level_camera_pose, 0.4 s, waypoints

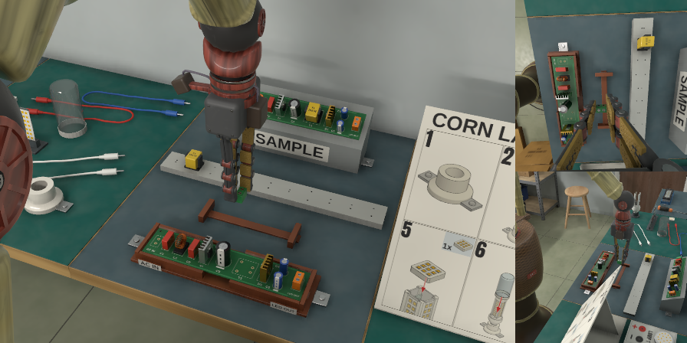R -24 565 667, 1 100 1, 35 -1 94, 21. Camera 1520, 1 63 78, 100 -2 0
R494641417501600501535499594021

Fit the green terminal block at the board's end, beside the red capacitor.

R471642408500600500535500594017
